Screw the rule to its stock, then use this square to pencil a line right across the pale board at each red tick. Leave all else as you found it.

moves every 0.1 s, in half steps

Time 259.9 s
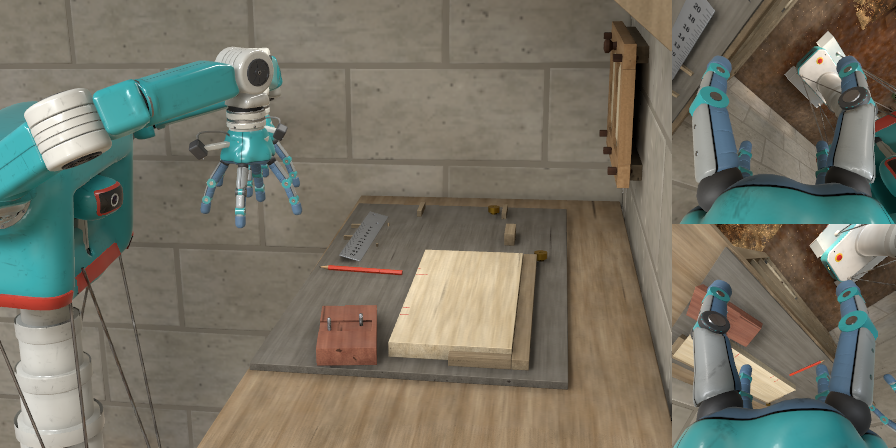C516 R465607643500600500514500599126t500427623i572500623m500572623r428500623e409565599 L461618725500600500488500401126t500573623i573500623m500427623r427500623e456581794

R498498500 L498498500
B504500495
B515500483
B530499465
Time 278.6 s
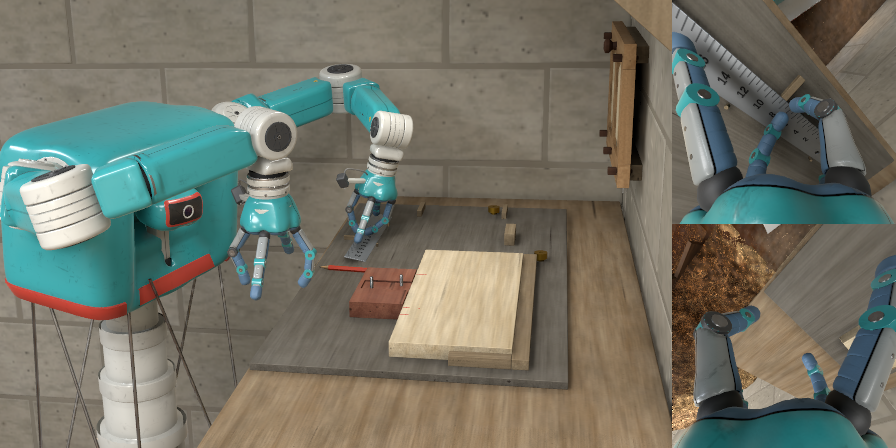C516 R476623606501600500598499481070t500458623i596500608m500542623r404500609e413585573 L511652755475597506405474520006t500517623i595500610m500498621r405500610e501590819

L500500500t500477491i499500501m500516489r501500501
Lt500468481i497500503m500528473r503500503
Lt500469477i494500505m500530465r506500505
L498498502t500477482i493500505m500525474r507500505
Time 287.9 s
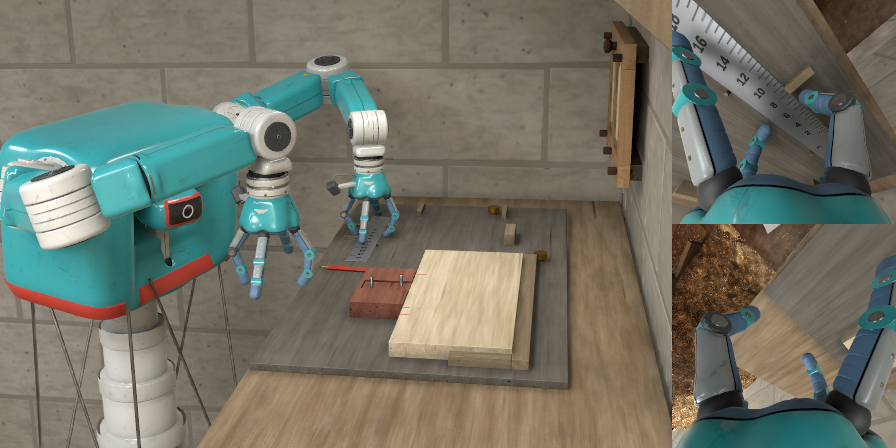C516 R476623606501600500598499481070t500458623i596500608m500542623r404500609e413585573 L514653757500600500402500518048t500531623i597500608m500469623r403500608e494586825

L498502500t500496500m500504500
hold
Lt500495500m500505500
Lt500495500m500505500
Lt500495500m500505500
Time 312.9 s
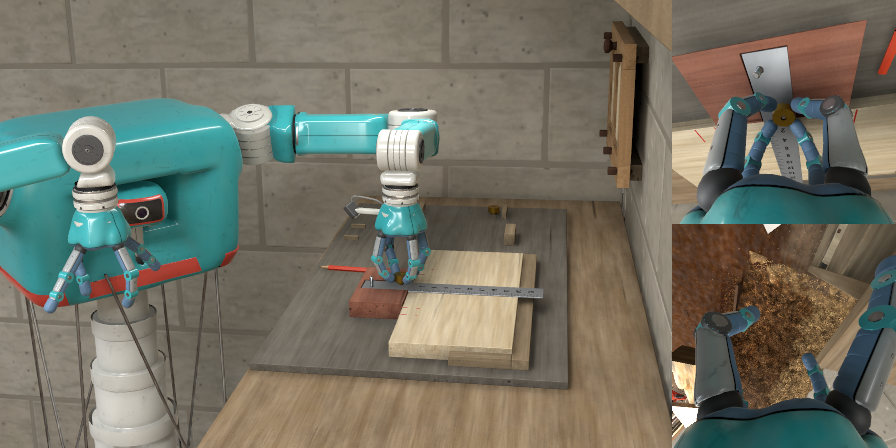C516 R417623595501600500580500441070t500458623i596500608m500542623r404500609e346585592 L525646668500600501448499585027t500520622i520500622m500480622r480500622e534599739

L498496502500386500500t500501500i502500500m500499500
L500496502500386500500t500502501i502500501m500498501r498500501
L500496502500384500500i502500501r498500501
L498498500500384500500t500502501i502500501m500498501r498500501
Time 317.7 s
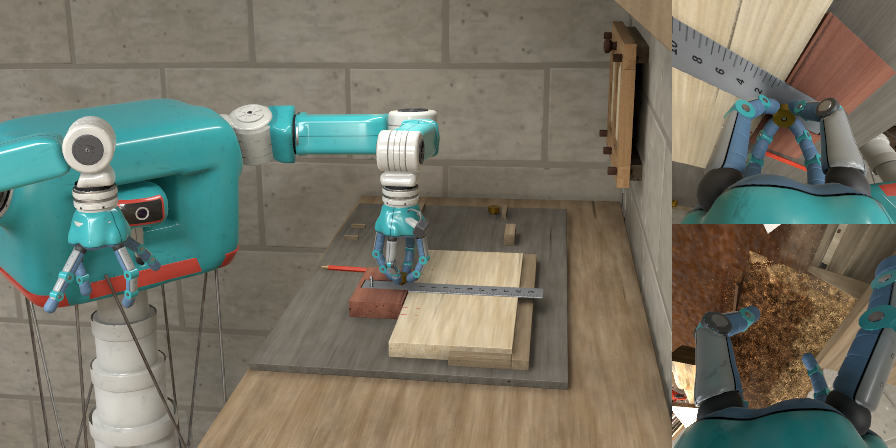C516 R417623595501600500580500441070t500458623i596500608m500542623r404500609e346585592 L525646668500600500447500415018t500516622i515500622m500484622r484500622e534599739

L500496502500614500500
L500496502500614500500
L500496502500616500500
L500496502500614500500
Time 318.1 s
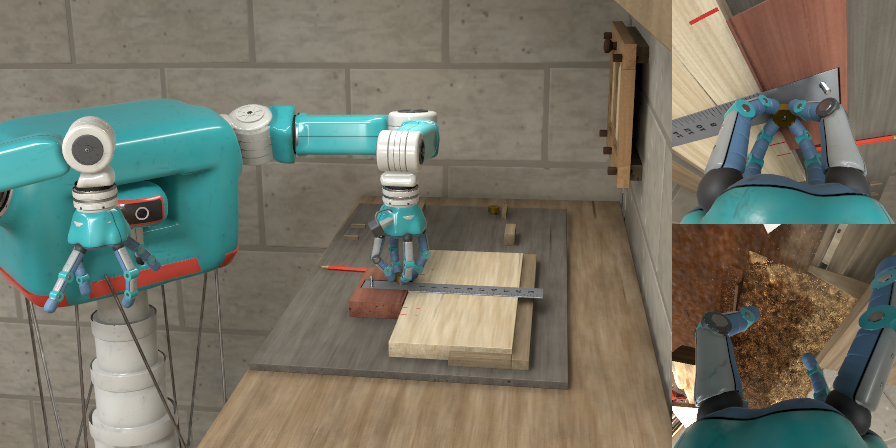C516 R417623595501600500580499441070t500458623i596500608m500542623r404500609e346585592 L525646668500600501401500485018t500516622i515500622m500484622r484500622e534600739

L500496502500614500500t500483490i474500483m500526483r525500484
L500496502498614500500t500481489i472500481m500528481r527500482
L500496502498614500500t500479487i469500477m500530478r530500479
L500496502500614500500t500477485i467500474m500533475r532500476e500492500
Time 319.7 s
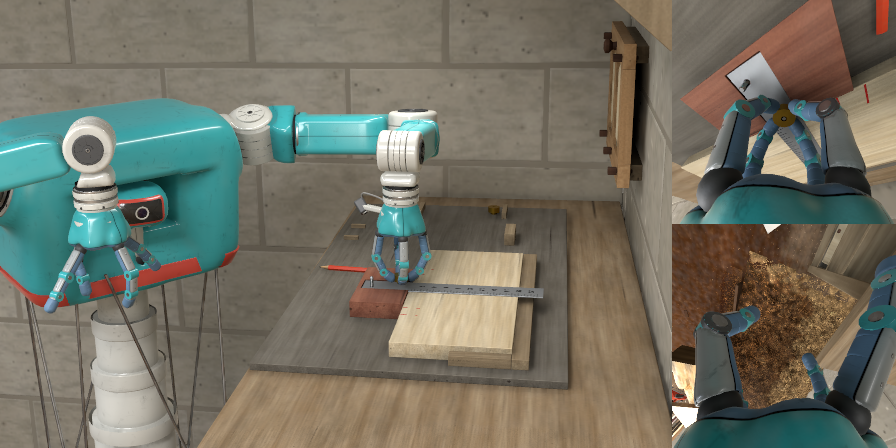C516 R417623595501600500580500441070t500458623i596500608m500542623r404500609e346585592 L525646668500600501493499600019t500516622i516500623m500484623r483500622e534600739

L500496502500472500500t500502500i502500500m500498500r498500500
L498496502500436500500t500503500i503500500m500497500r497500500
L498496500500404500500t500503499i502500499m500497499
L498498500500390500500t500502500r498500500
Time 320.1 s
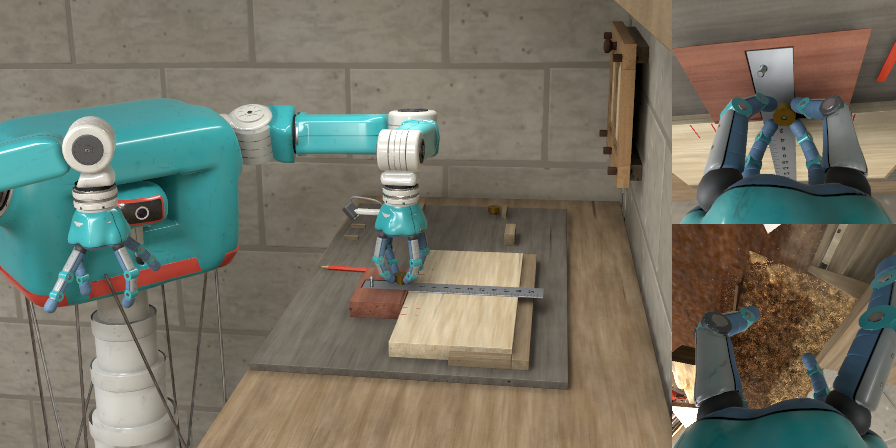C516 R417623595501600500580499441070t500458623i596500608m500542623r404500609e346585592 L525645668500600500443499582026t500520622i519500622m500480622r481500622e534599739

L498498502500386500500i503500500m500498500r498500500
L498498502500384500500t500502501i503500501m500498501r497500501
L500498502500384500500t500502501i503500501m500498501
L500498502500386500500t500502501m500498501
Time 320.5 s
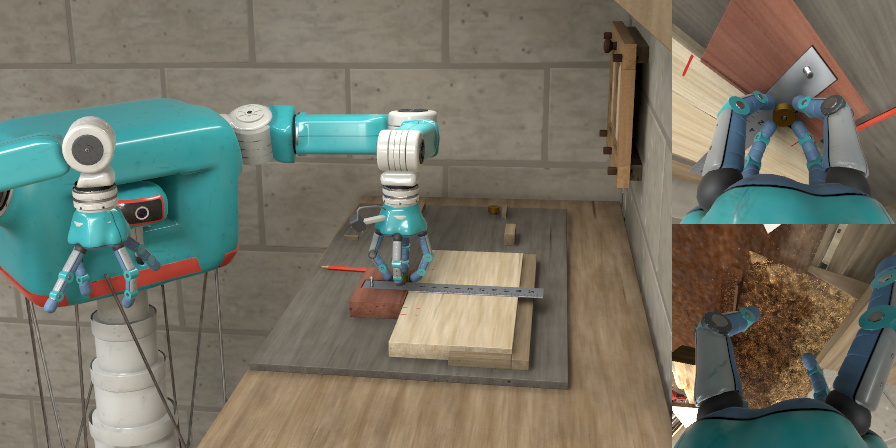C516 R417623595501600500580500441070t500458623i596500608m500542623r404500609e346585592 L525646668500600500400500509030t500522623i522500623m500478623r478500623e534600739

L498496502500386500500i502500500r498500500
L498496500500384500500t500501500
L498496500502384500500t500501500m500499500
L498498502502384500500
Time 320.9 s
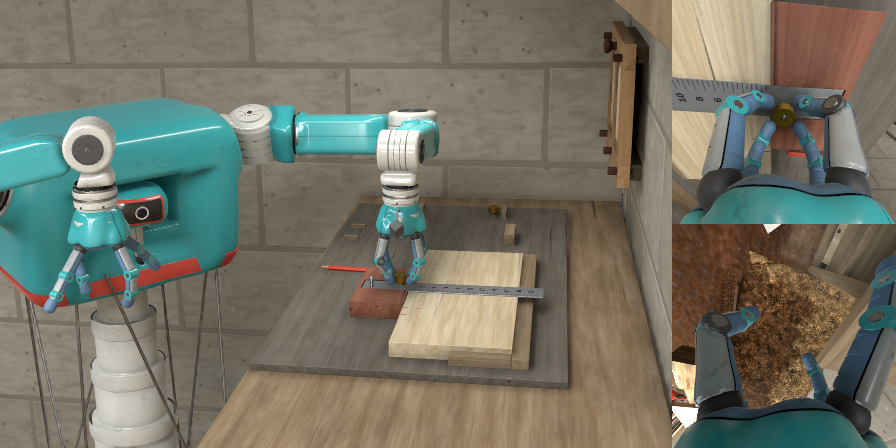C516 R417623595501600500580500441070t500458623i596500608m500542623r404500609e346585592 L525646668500600501428500430033t500523623i524500623m500477623r476500623e534600739

L500498502500386500500
L500498502500384500500
L498496502500384500500
L498496500500384500500e500492500
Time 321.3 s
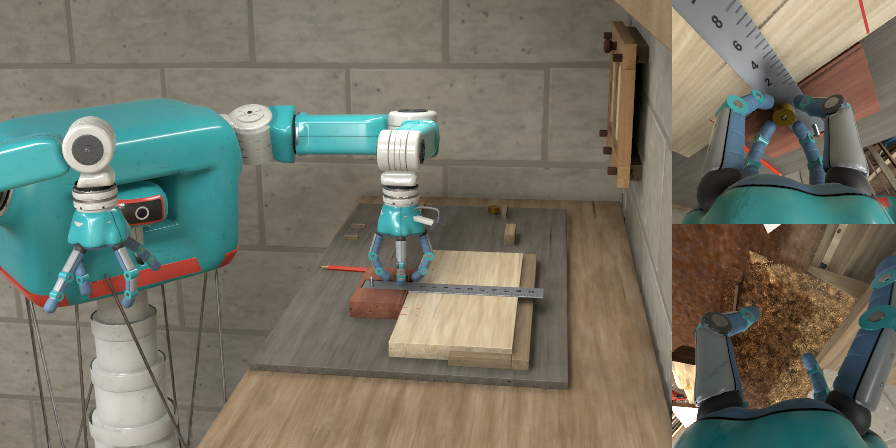C516 R417623595501600500580500441070t500458623i596500608m500542623r404500609e346585592 L525646669499600501507501400033t500523623i524500623m500477623r476500623e534600739

L500496500500384498500
L500496502500386500500
L498498502500386500500
L498498502502386500500
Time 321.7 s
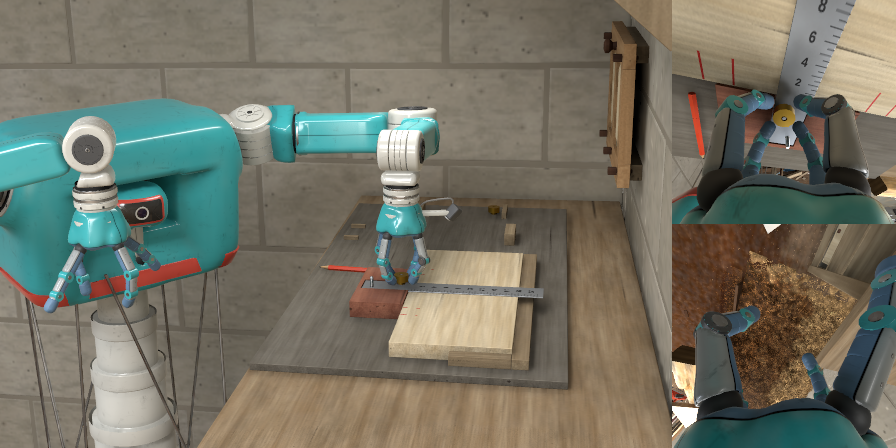C516 R417623595501600500580499441070t500458623i596500608m500542623r404500609e346585592 L525646669500600500580500440033t500523623i524500623m500477623r476500623e534599739

L498498500502384500500
L498496500500384500500
L498496502500384500500
L498496502500384500500
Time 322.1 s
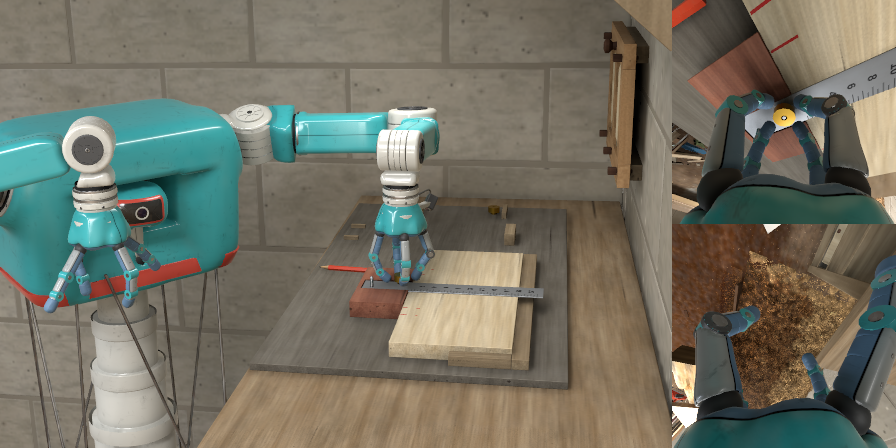C516 R417623595501600500580499441070t500458623i596500608m500542623r404500609e346585592 L525646669500600501598500522033t500523623i524500623m500477623r476500623e534599739

L500498500500386500500
L500498500500386500500
L498498502500394500500
L498496502500432500500
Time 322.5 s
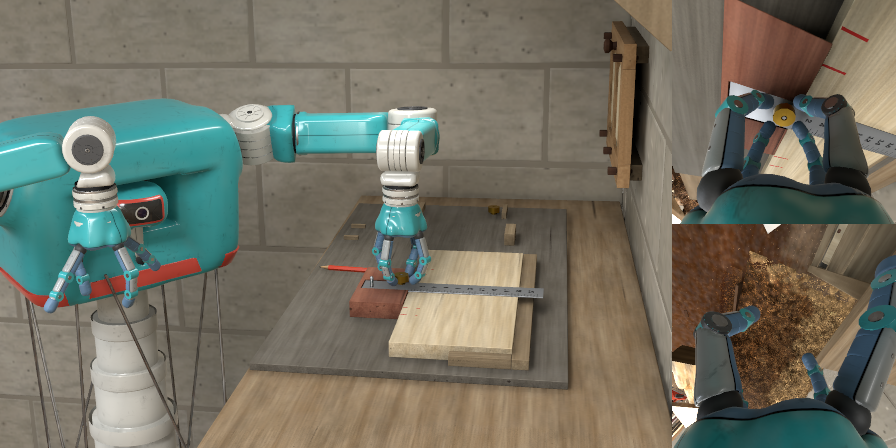C516 R417623595501600500580499441070t500458623i596500608m500542623r404500609e346585592 L525646668500600500553500585033t500523623i524500623m500477623r476500623e534599739

L498496502500474500500
hold
hold
L500498502500502500500t500496500i496500500m500504500r504500500
L500498502500504500500t500495500i495500500m500505500
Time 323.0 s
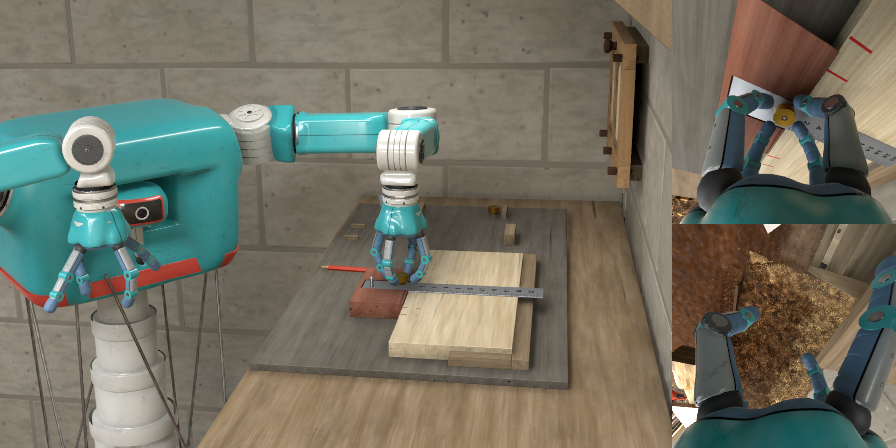C516 R417623595501600500580499441070t500458623i596500608m500542623r404500609e346585592 L525646669500600500549500587032t500523623i523500623m500477623r477500623e534599739

L500496500500508500500m500505500r505500500
L498496500500510500500t500495500i495500500m500505500r505500500
L498496500500518500500t500496500i495500500m500505500r505500500
L498498502500534500500t500495498i493500497m500507497r507500497
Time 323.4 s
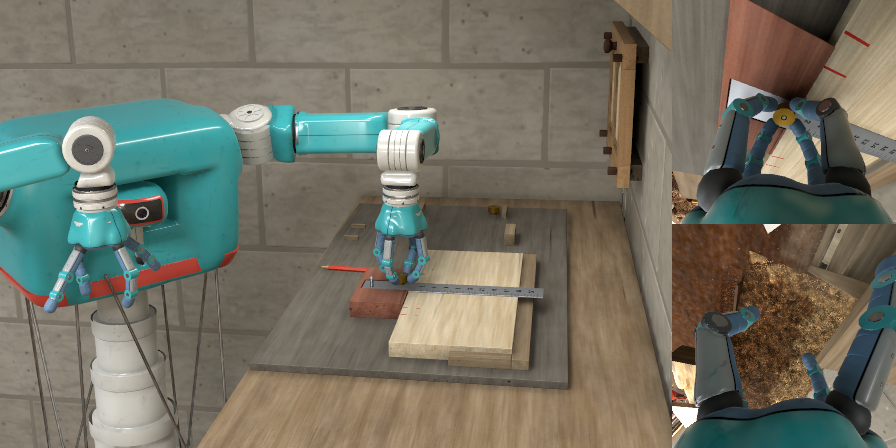C516 R417623595501600500580499441070t500458623i596500608m500542623r404500609e346585592 L525646668500600501557500582022t500518624i518500624m500482624r482500623e534599739

L498498502500566500500t500485491i478500487m500522486r521500487
L498498502500596500500t500477484i468500476m500533475r532500476
L500496502498610500500t500479486i472500480m500530479r529500480
L498496502498614500500t500479487i471500480m500530479r529500480
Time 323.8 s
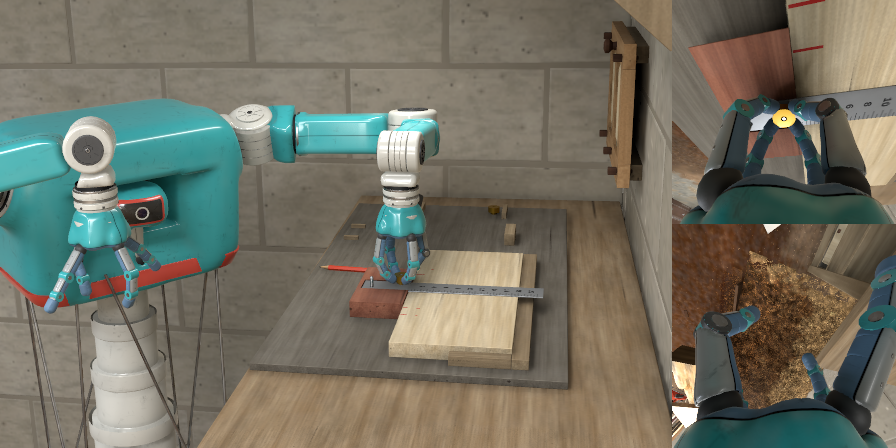C516 R417623595501600500580500441070t500458623i596500608m500542623r404500609e346585592 L525646668499600501595500533018t500516622i516500622m500484622r484500622e534599739

L498494500498616498500t500478485i469500477m500532476r531500477
L498494500500616498500t500477484m500533474r532500476e500494498
L498496500500614500500i468500476
L498494502500614500500
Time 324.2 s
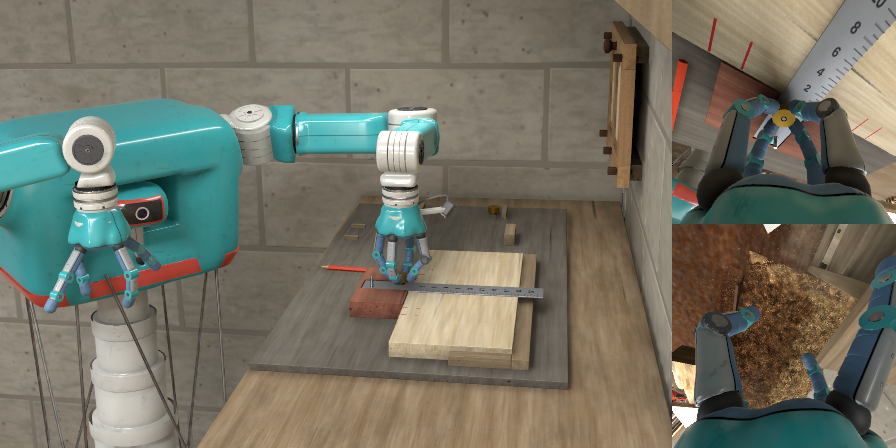C516 R417623595501600500580500441070t500458623i596500608m500542623r404500609e346585592 L525646668500600501586500449018t500515622i516500622m500484622r484500622e534599739

L498494502498614500500
L498496502498616500500
L498496502500614500500
L498494502500612500500
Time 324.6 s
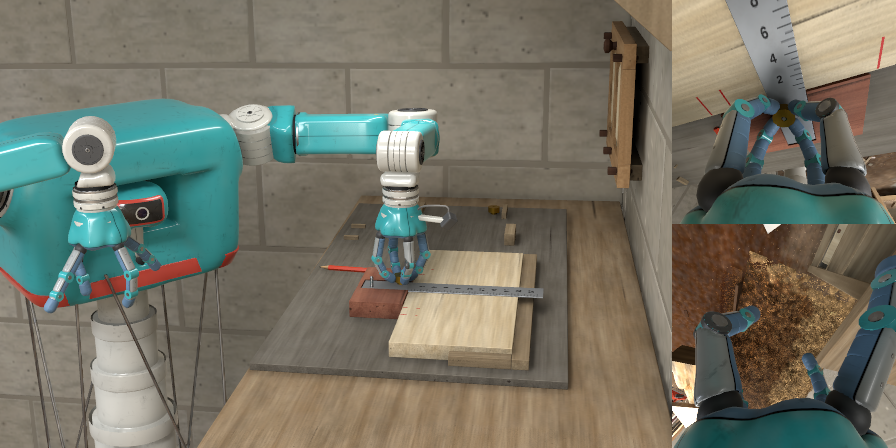C516 R417623595501600500580499441070t500458623i596500608m500542623r404500609e346585592 L525646669500600501519501402018t500516622i516500622m500484622r484500622e534599739

L500494500500614500500
L500494502498616500500
L498494502498614500500
L498496502500614500500
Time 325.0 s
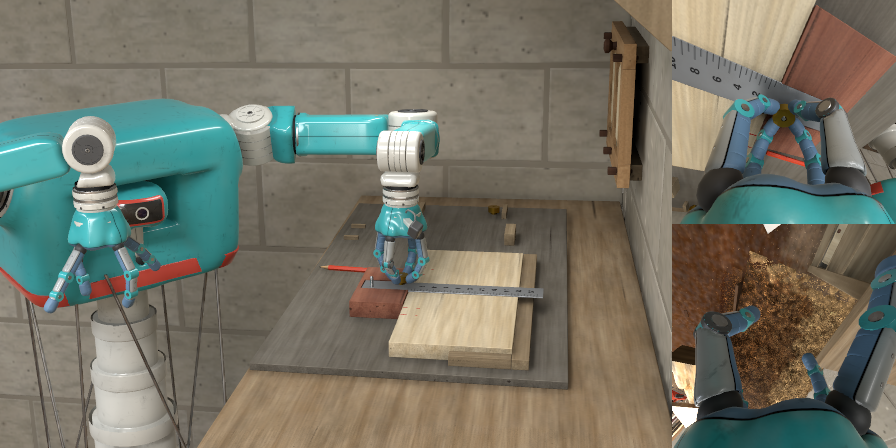C516 R417623595501600500580500441070t500458623i596500608m500542623r404500609e346585592 L525646669500600500438500422018t500516622i516500622m500484622r484500622e534600739

L498496500500614500500
L498494500500614500500
L500494502498612500500e500494502
L500496502498614500500
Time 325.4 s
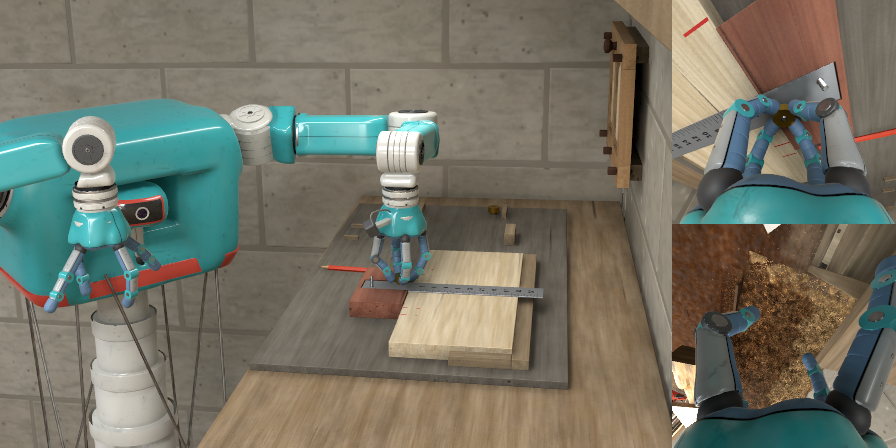C516 R417623595501600500580500441070t500458623i596500608m500542623r404500609e346585592 L525646668500600501400500494018t500516622i516500622m500484622r484500622e534600739

L500496502500614500500
L498494500500614500500
L498494500500614500500
L498494502500614500500
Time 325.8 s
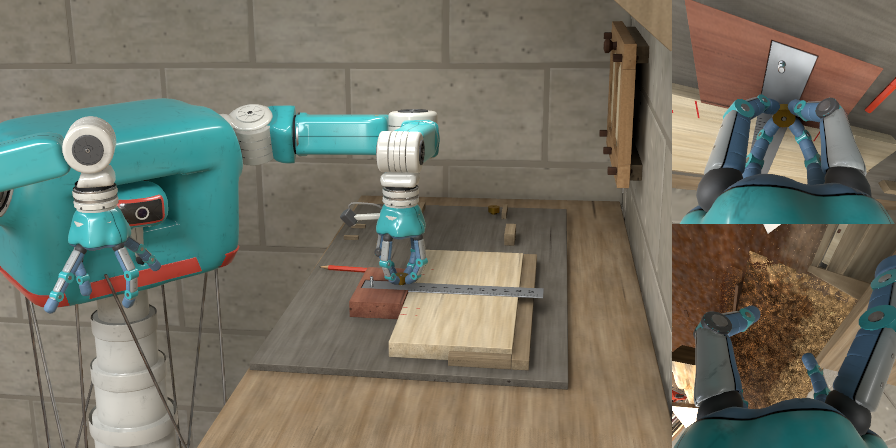C516 R417623595501600500580500441070t500458623i596500608m500542623r404500609e346585592 L525646668500600501430499572018t500516622i516500622m500484622r484500622e534600739

L498494502500616500500
L498496502500606500500
L500496502500566500500
L498494502500524500500
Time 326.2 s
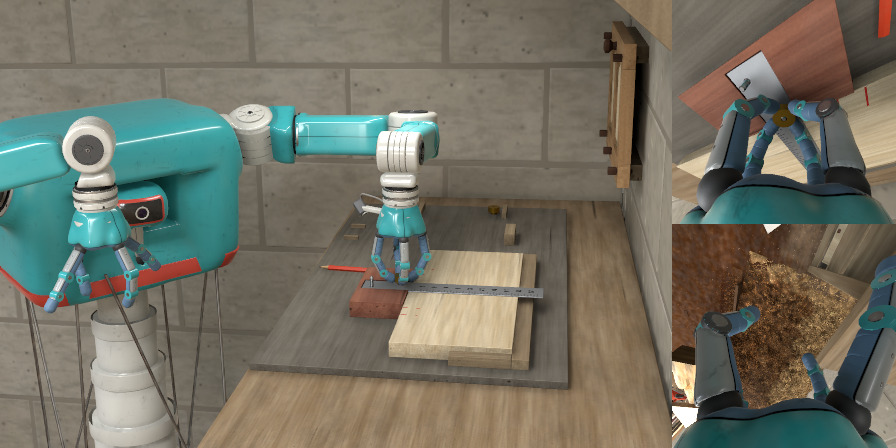C516 R417623595501600500580500441070t500458623i596500608m500542623r404500609e346585592 L525646668500600501494499600018t500516622i516500622m500484622r484500622e534600739

hold
hold
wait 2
L498492502
hold
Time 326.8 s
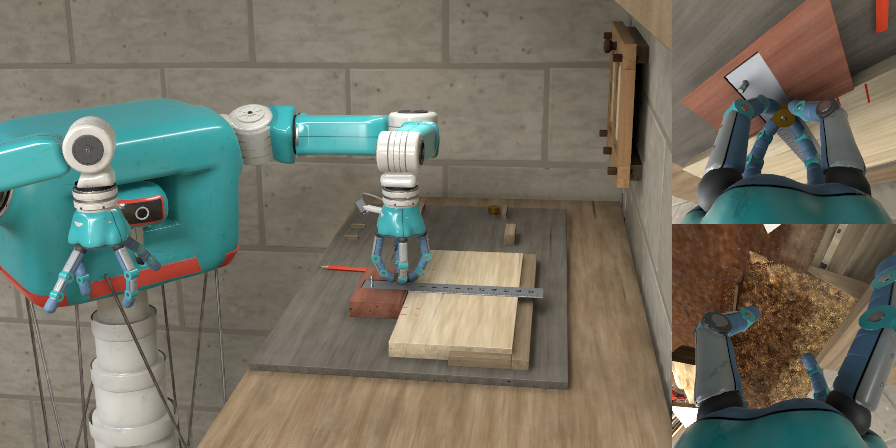C516 R417623595501600500580500441070t500458623i596500608m500542623r404500609e346585592 L525646669500600501496499600018t500516622i516500622m500484622r484500622e534600739

hold
hold
L500494500500498500500t500487493i481500490m500519489r519500490
L500494500500494500500t500499500i499500500m500501500r501500500
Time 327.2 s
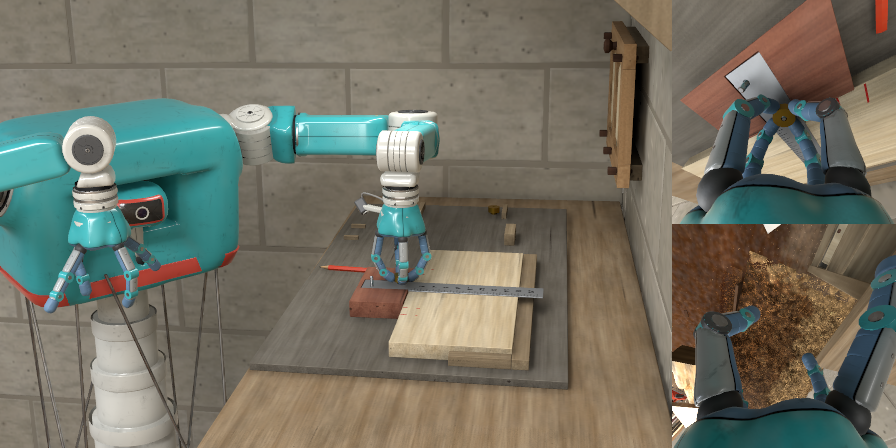C516 R417623595501600500580500441070t500458623i596500608m500542623r404500609e346585592 L525646668500600501494499600019t500516622i516500622m500484622r484500622e534600739

L498494502500486500500t500501500i501500500m500499500r499500500
L498494502500472500500t500502500i502500500m500498500r498500500
L498494502500438500500t500503499i503500499m500497499r497500499
L498496502500404500500
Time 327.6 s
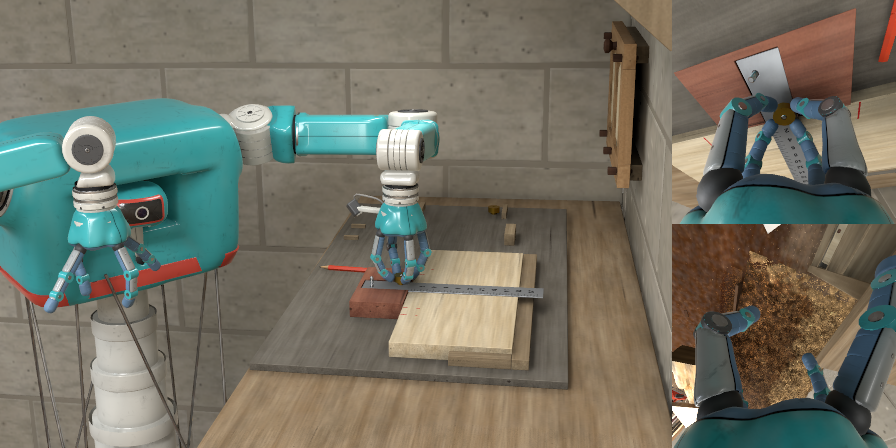C516 R417623595501600500580499441070t500458623i596500608m500542623r404500609e346585592 L525645669500600501461499592025t500519622i519500622m500481622r481500622e534600739

L498498502500388500500
L500498500500384500500t500502501i503500501m500497501r498500501
L500498500500386500500t500502501i503500501m500497501r497500501
L498498502500386500500t500503501e500492500
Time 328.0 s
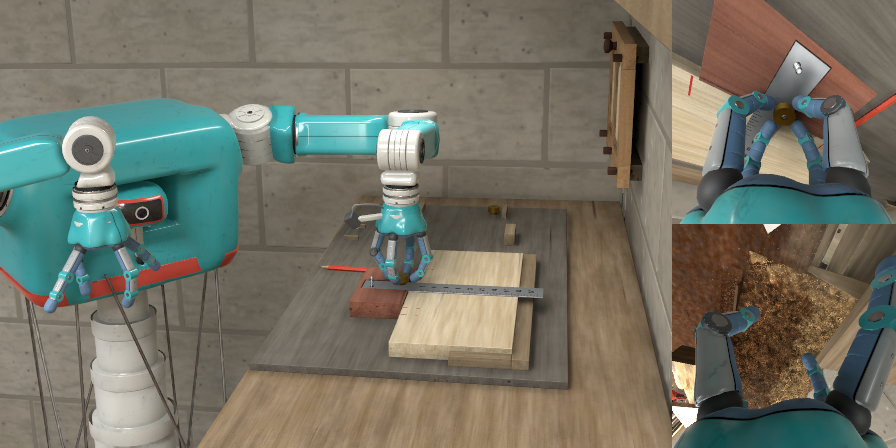C516 R417623595501600500580500441070t500458623i596500608m500542623r404500609e346585592 L525646668500600500405499530031t500522623i522500623m500478623r478500623e534600739

L498498502500386500500
L498496502500384500500m500499500
L498496502500384500500i501500500
L500496502500384500500r499500500
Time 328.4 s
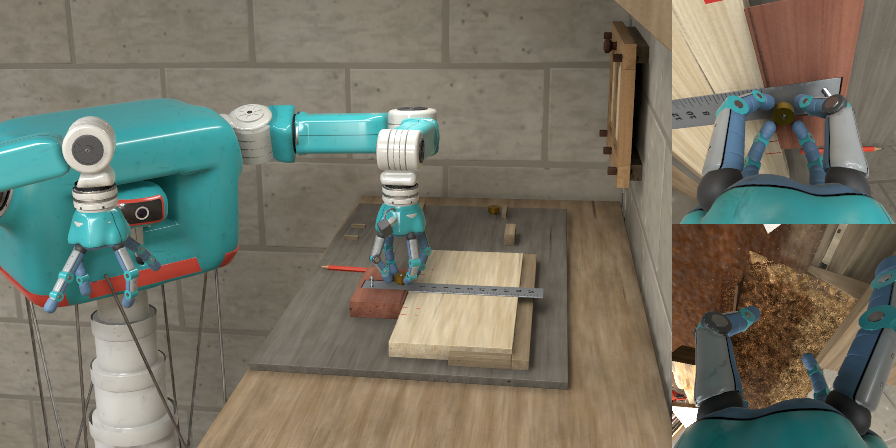C516 R417623595501600500580500441070t500458623i596500608m500542623r404500609e346585592 L525645669500600500415500447033t500524623i523500623m500477623r477500623e534599739

L500496500500384500500
L498498500500386500500
L498498500502386500500
L498498502502386500500
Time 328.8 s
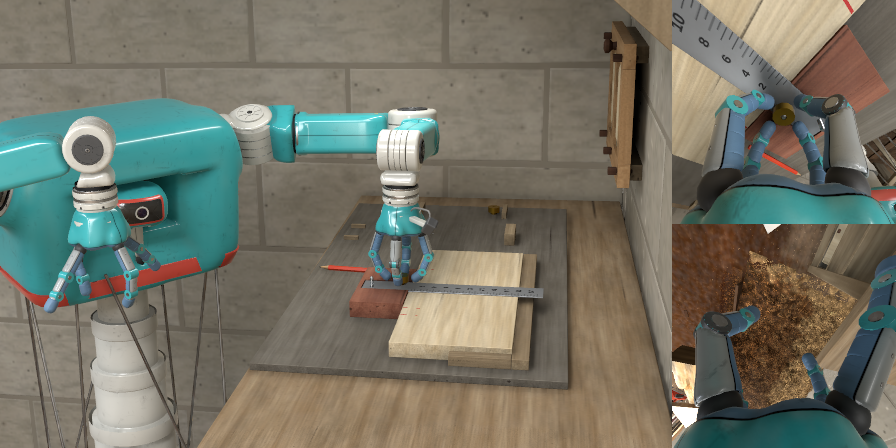C516 R417623595501600500580500441070t500458623i596500608m500542623r404500609e346585592 L525645668500600501485501401033t500524623i524500623m500477623r476500623e534599739

L498496502500384500500
L498496502500384500500
L500496502500386500500
L500498500500384500500
